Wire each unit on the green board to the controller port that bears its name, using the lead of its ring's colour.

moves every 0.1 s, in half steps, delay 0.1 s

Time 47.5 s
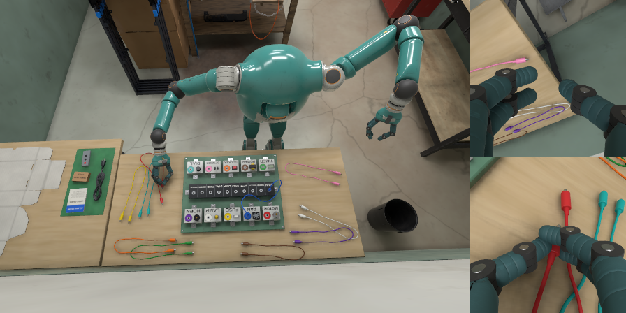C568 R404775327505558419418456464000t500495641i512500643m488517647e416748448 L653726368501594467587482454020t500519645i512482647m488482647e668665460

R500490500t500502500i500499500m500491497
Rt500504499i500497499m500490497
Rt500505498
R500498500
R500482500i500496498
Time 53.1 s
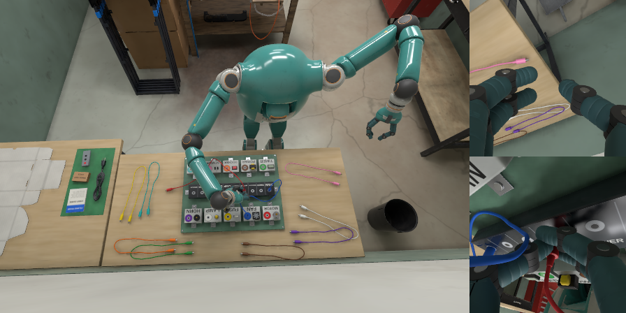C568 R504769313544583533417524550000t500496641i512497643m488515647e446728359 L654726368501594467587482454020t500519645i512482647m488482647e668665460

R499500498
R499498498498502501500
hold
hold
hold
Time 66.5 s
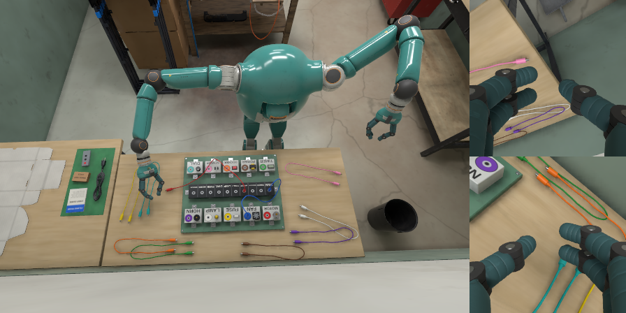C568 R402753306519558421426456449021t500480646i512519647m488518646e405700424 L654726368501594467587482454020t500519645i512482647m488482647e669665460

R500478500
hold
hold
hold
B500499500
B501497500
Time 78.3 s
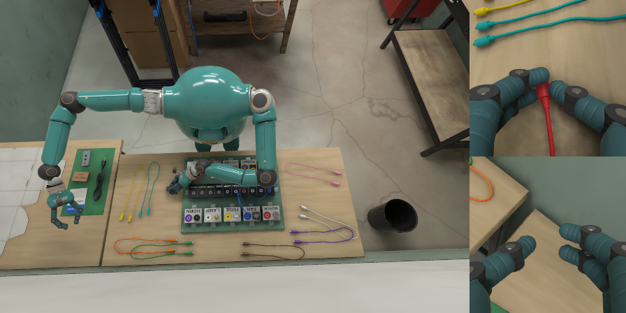C568 R320747273519558421426456450021t500480646i512519647m488518646e324697391 L412781321423556471498544590004t500509642i512494647m488483647e529736322

L504514488t500486494i500514492m500518493
L505494490m500518493
L506472492t500488494m500518493
L501452497t500488494i500509495m500519493
L501450502t500492497i500505498m500514495
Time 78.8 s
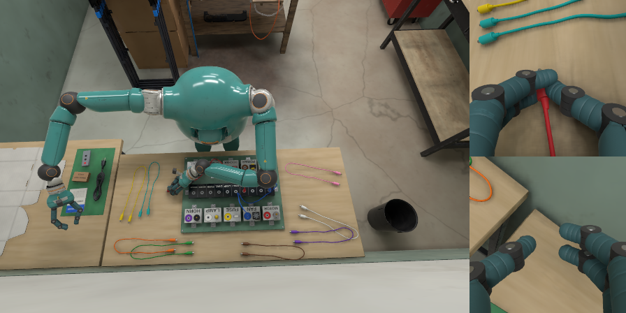C568 R320748273519558421426456450021t500480646i512519647m488518646e324698391 L413779320424558470497544590000t500506641i512501643m488485646e529734321

L499470503t500498500i500501500m500509497
L500490500t500499500i500500501
Lt500497500i500501500
Lt500496499i500502499
L500498500m500509497
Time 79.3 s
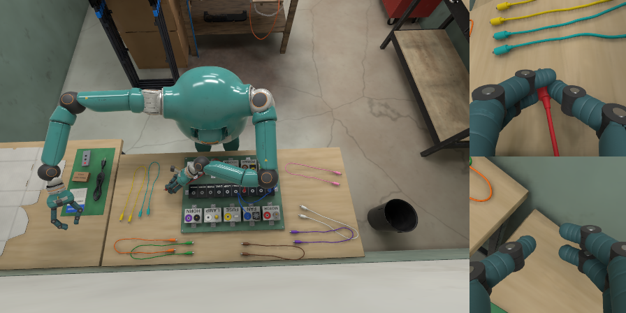C568 R320747273519558421425456450021t500480646i512519647m488518646e324697391 L413772320424558470497544590000t500508643i512499644m488485647e529729319

L500484500t500495498i500503499e496478495
L500466500e495464491
L500446500e496456489
L499432503t500494498e496448489
L499422503e497440491
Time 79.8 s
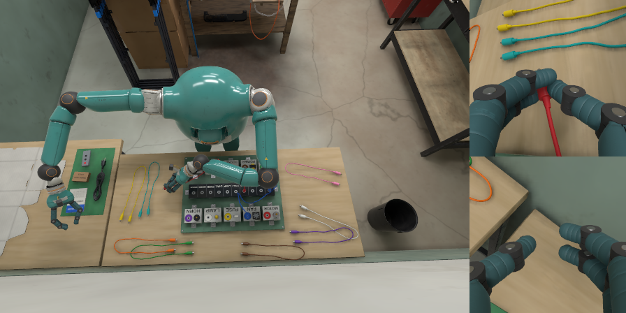C568 R320747273519558421426456450021t500480646i512519647m488518646e324697391 L413765320424558470497544590000t500508643i512500645m488485647e528722318

L500426500
L500442500
L500456500
L500476500
hold
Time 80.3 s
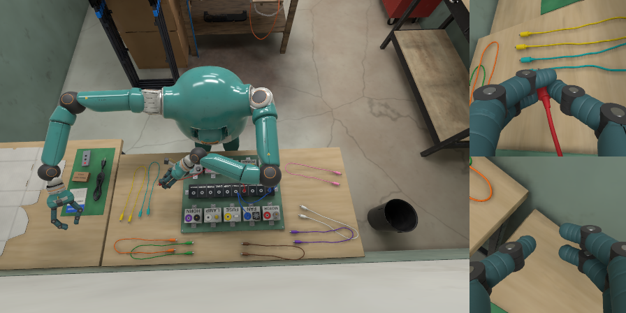C568 R320747273519558421426456450021t500480646i512519647m488518646e324697391 L413747320424558470498544590000t500508643i512500645m488485647e528709316

hold
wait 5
B500499500
B500496500
B500495500
L497502499
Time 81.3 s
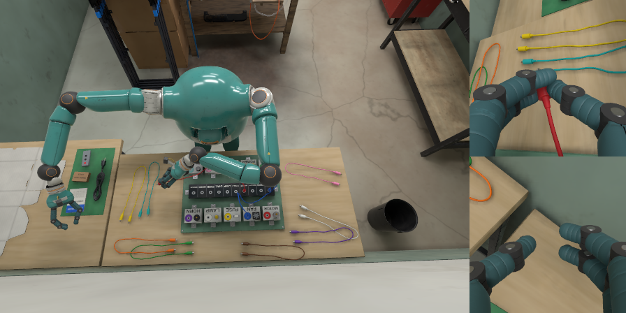C568 R319747273519558421426456450021t500480646i512519647m488518646e323697391 L413746320424557470497544590000t500508643i512500645m488485647e527708316

hold
hold
hold
hold
Lt500493497i500503498m500509497
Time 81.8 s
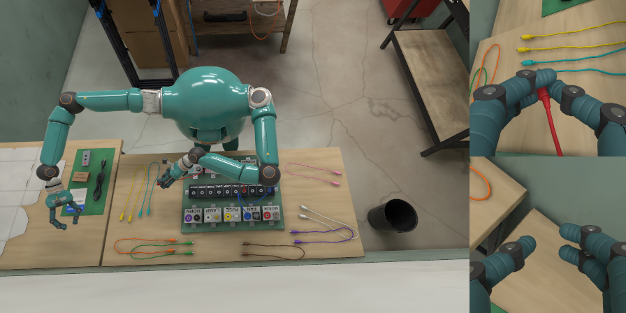C568 R318747273519558421426456450021t500480646i512519647m488518646e322697391 L412747320424558470497544590000t500508643i512500645m488485647e527708316

hold
hold
L502478499
L508458497501500497500
L536452488510498492500
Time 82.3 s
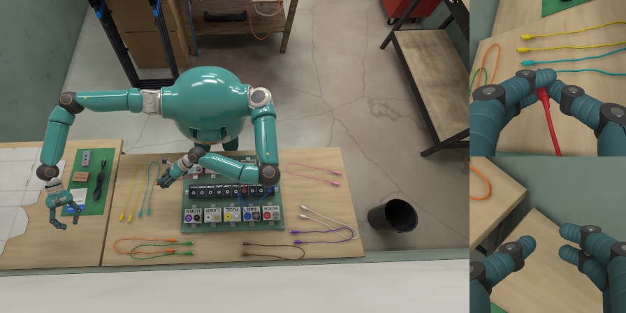C568 R318747273519558421426456450021t500480646i512519647m488518646e322697391 L412745320424558470497544590000t500507643i512500644m488484647e527707316

L569458479518498486500
L596474471525496479500t500493497i500504498m500511497
L607490467530494475500
L610498464533494472500t500491495i500506497m500513496
L610502464532492468500t500488494i500508496m500515494
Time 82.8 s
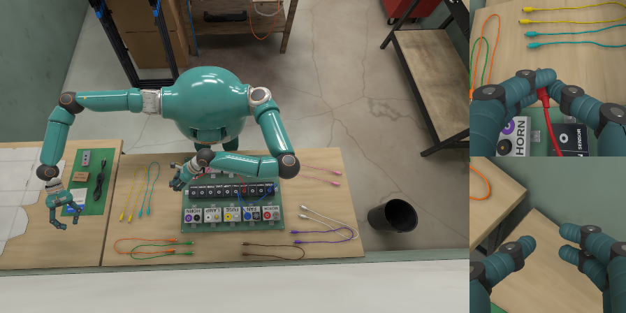C568 R318747273519558421426456450021t500480646i512519647m488518646e322697391 L432737314435573479500527596000t500507643i512500644m488484648e544690320

L611506466533490466500t500486492i500509495m500516493
L613508465534490463500t500485492i500511495m500518493e536482520
L610510464534490462500t500484491i500512494m500520492e519484513
L610510464532488458500e509486508
L608512464532486456500m500521491e499488503
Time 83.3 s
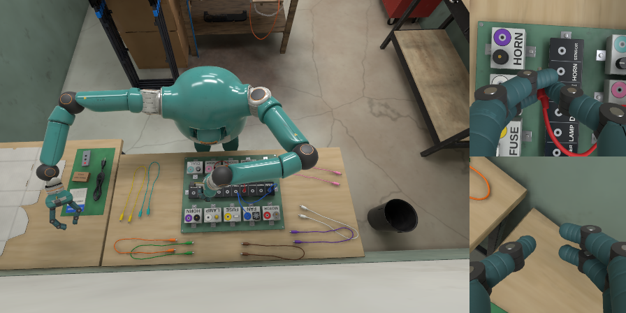C568 R318747273519558421425456450021t500480646i512519647m488518646e322697391 L464739305462593501495497600000t500506642i512501644m488485648e557685326

L610512464529486455500t500483491e491490499
L610516464525486454500e485494494
L611520461524486452500e480498492
L610522462522488453500e480502492
L610526464519488454500
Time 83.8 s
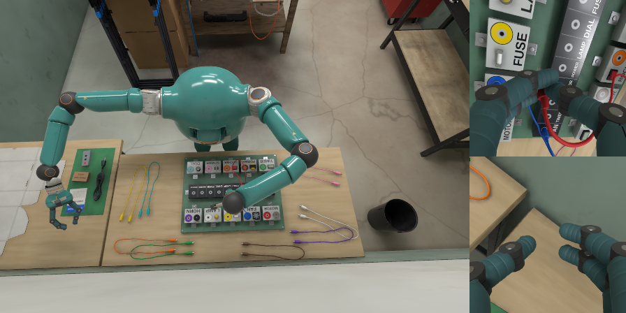C568 R318748273519558421426456450021t500480646i512519647m488518646e322697391 L495743297500597525476475594000t500506642i512502644m488485648e555683326

L608536464515490457500e477506489
L604542466514490460500e469496489
L593544469509492463500e468500487
L574548476507496470500e477518489
L549550484506496479500
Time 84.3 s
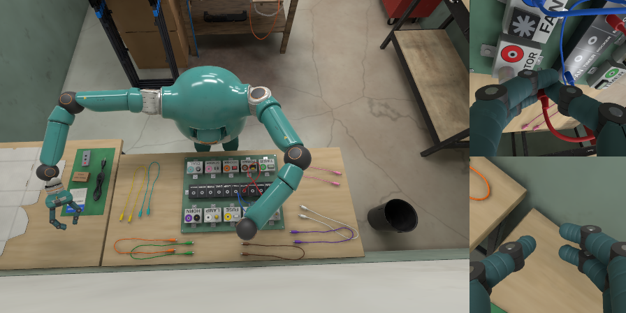C568 R318747273519558421426456450021t500480646i512519647m488518646e322697391 L524752288531586541457474586000t500506642i512502644m488485648e549684323

L528546489501498485500t500486492i500510494m500519492
L511542494499500492500t500491496i500505497m500515494
L502538499t500495498i500503499m500511496
L500524500499500498500
hold
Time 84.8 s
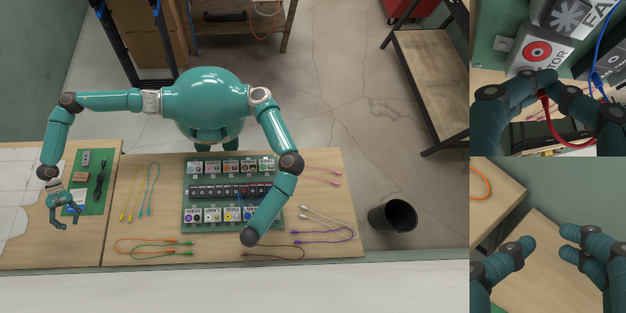C568 R318747273519558421425456450021t500480646i512519647m488518646e322697391 L532764286540580545453476585000t500506643i512501644m488485648e545691320

L500500500t500493497
hold
hold
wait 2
L500498500
hold
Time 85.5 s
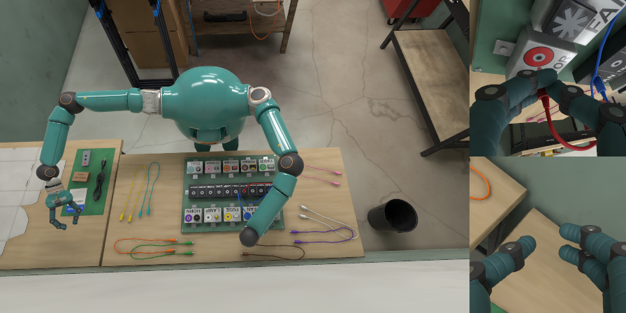C568 R318747273519558421426456450021t500480646i512519647m488518646e322697391 L532765286540580544453477585000t500507643i512500645m488485648e545692320

hold
hold
L496506499504500492500
L491512499506500487500e460510488
L491516499505500490500e466506492
L496516499e479504494
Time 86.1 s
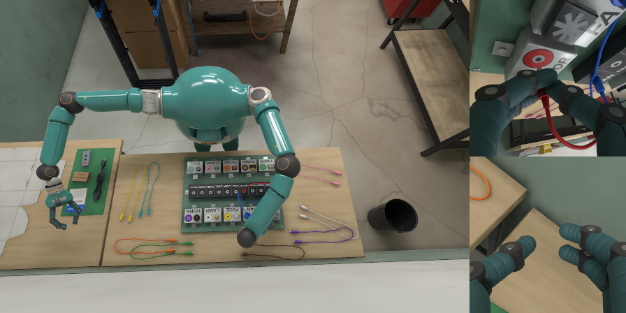C568 R318747273519558421425456450021t500480646i512519647m488518646e322697391 L531766286544577547451477584000t500507643i512500645m488485648e541693319

L498516501
L500512500
hold
L500504500t500492496i500505497m500512495
Lt500490495i500507497m500514495
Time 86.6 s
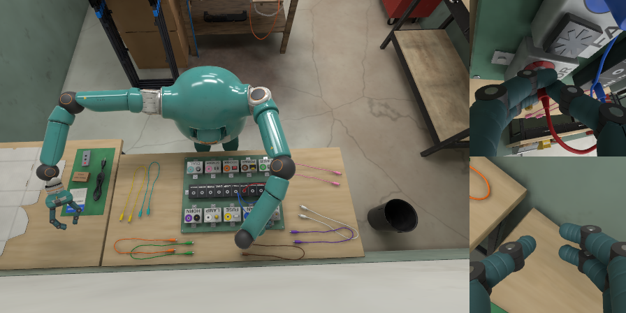C568 R318747273519558421426456450021t500480646i512519647m488518646e322697391 L531769286546576547451477584000t500507643i512500645m488485648e538694318

Lt500487494i500508496m500516494
Lt500486492i500510494m500518493
Lt500483490i500512493m500520492
L501506502498500501500t500482490m500521491
L501508504494500502500i500512493
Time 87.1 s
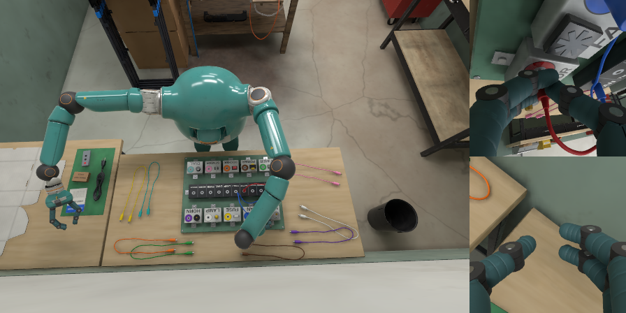C568 R318747273519558421426456450021t500480646i512519647m488518646e322697391 L531769286546576547451477584000t500506642i512502644m488485648e538694318

hold
hold
L498504501500500500500
hold
hold
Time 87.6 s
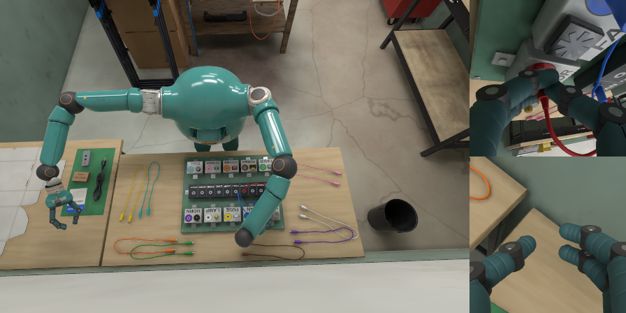C568 R318748273519558421426456450021t500480646i512519647m488518646e322697391 L531769286546577545451480585000t500505642i512502644m488485648e539694318

L501510502t500480488i500514492m500525489
L501518502499500503500t500476484i500518489m500528486
L501522502i500518488m500529486
L503524503499500503500t500476484
Lt500477486m500529486
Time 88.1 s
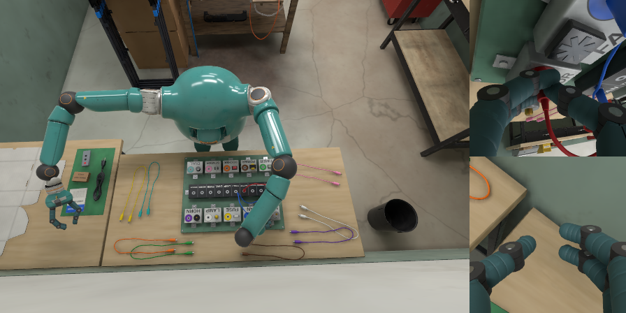C568 R318747273519558421425456450021t500480646i512519647m488518646e322697391 L531770286545577544451480585000t500505642i512503644m488485647e539694318

hold
L499506503
L499498503
L500498500
hold
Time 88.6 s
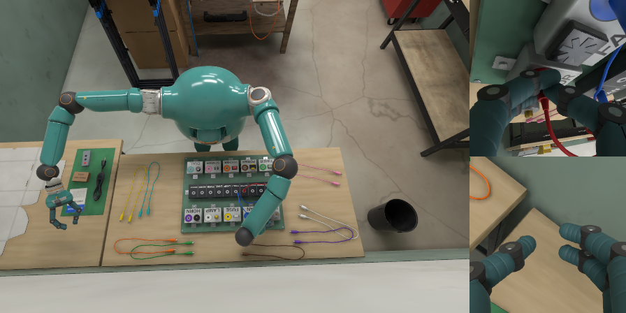C568 R318748273519558421426456450021t500480646i512519647m488518646e322697391 L531771286545578544451481585000t500504642i512503643m488485648e540694318

Lt500479487i500515491m500528487
Lt500484491i500511493m500523489
Lt500490495i500507496m500516493
Lt500496498i500503498m500506498
Lt500500499i500500499m500499500
Lt500501500i500499500m500498500
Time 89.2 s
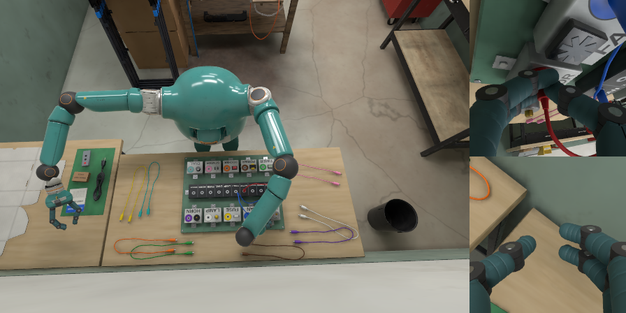C568 R318747273519558421425456450021t500480646i512519647m488518646e322697391 L531771286545578544451480585000t500505642i512501644m488484648e540694318

Lt500503500i500498500m500497500
L501500502t500504500i500497499m500497499
Lt500508502i500486501m500496499
L500500500t500509503i500485502m500498499
Lt500508503i500486503m500501500
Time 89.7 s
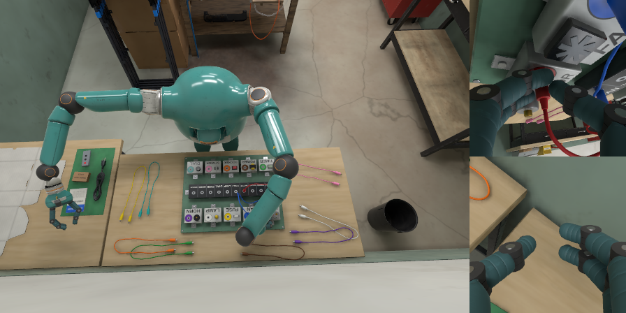C568 R318747273519558421426456450021t500480646i512519647m488518646e322697391 L531771286545578544451480585008t500511643i512494644m488480647e541694319

Lm500503500
Lt500503501i500494502
Li500493501m500502499
Li500493502
Li500492502
Li500492502m500502499
L500498500t500502500i500491503m500501500
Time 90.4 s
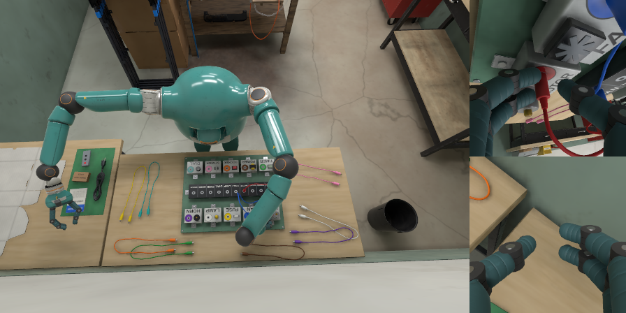C568 R318747273519558421426456450021t500480646i512519647m488518646e322697391 L531771286545578544451480585018t500518645i512486645m488481647e541693318

L497484497i500490503
L493466492
L487442487i500499500
L483426487i500504499m500499500
L483418487e474452504
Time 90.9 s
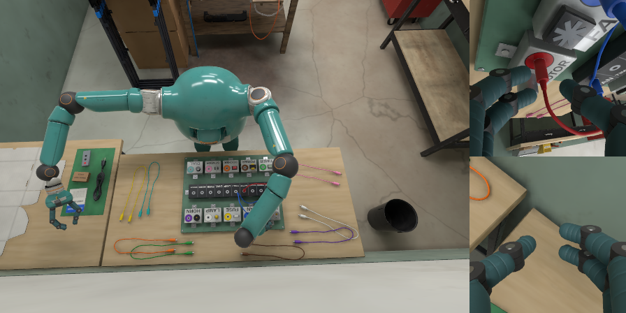C568 R318747273519558421426456450021t500480646i512519647m488518646e322697391 L529763285545578544451480585024t500520645i512476648m488482647e539690319

L487422487i500504499e473450509
L491434492e479460507
L497454499e487470506
L500476500
hold
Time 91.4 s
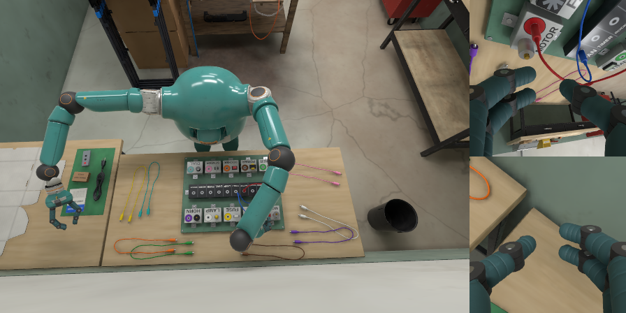C568 R318747273519558421425456450021t500480646i512519647m488518646e322697391 L526744282545578544451480585022t500520645i512481647m488481647e534679320

hold
hold
L503500508494500508500
L505498515487500517500
L506496523481500525500
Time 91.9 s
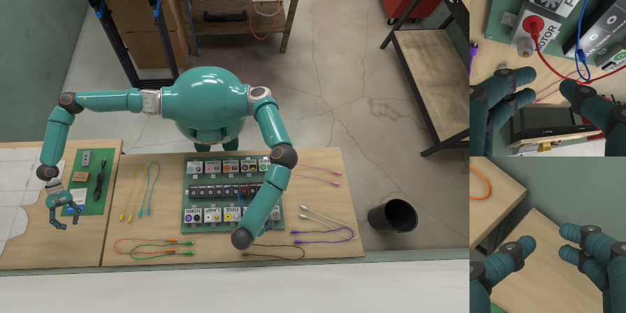C568 R318748273519558421425456450021t500480646i512519647m488518646e322697391 L526743283541581541452481586022t500520645i512481647m488481647e536677321

L506498530476500529500
L506498532475500532500
L508496531475500533500
L507498527480500528500
L502498520485498520500
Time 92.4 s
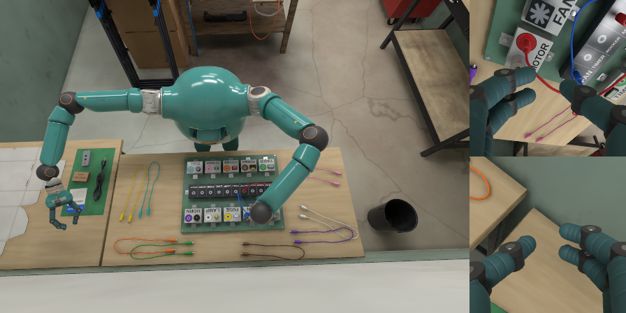C568 R318747273519558421426456450021t500480646i512519647m488518646e322697391 L527743290519596523456488589022t500520645i512481647m488481647e560669334

L501500510493500511500
hold
hold
L500500500
L500500500500498500500
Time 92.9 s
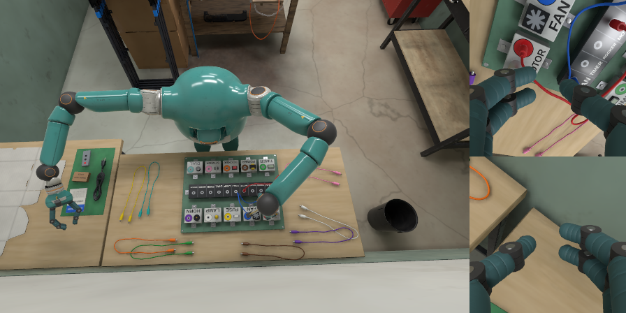C568 R318747273519558421425456450021t500480646i512519647m488518646e322697391 L528743292510598516457490590022t500520645i512481647m488481647e568668340

L498500494498490501500
L496498489498478501500
L494498483496466501500e492496496
L493500479496456501500e491494497
L492500475497444503500e490496495
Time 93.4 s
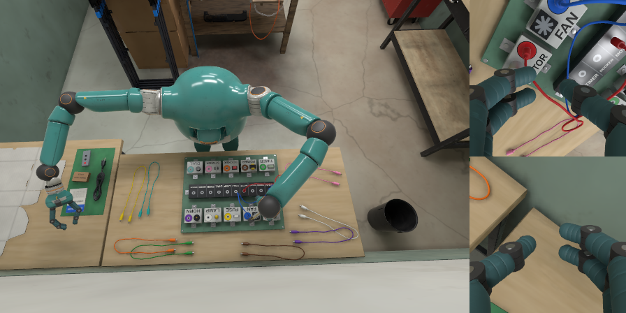C568 R318747273519558421426456450021t500480646i512519647m488518646e322697391 L527743289506599515440492580022t500520645i512481647m488481647e567668339

L493500473497434503500
L493498471497428503500
L491500473499426504500
L491500473501426504500
L492500475503426503500e492500494
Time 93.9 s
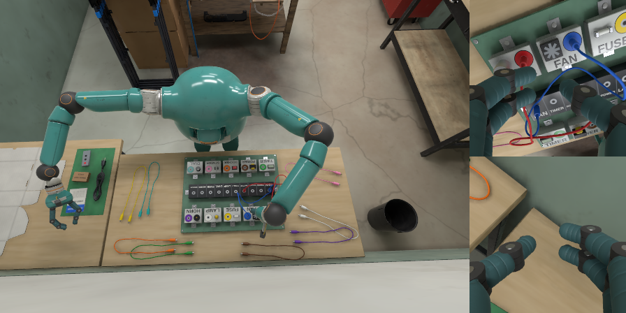C568 R318747273519558421426456450021t500480646i512519647m488518646e322697391 L524743282494599513404491527022t500520645i512481647m488481647e565668338

L492500477506426504500e492498496
L494500477506424506500e495498497
L494500477508426506500e492498496
L492500477511426507500
L492502477513426506500
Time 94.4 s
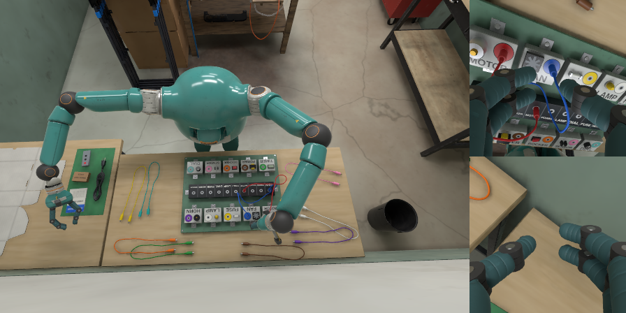C568 R318747273519558421426456450021t500480646i512519647m488518646e322697391 L522743276483598511408488463022t500520645i512481647m488481647e563668336

L495504478515428506500
L496506480517428507500
L496506480518428509500
L494508481520430508500e492502494
L494510481521430508500
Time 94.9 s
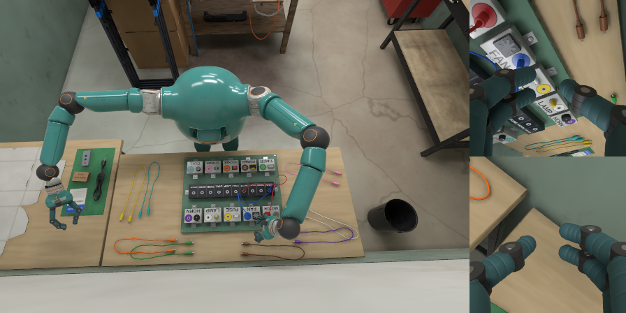C568 R318747273519558421426456450021t500480646i512519647m488518646e322697391 L520744270469595508460494408022t500520645i512481647m488481647e562670335

L494510483524430509500
L497514484527430510500
L497516484527432510500
L497518484528432510500e504520494
L496518487531432511500
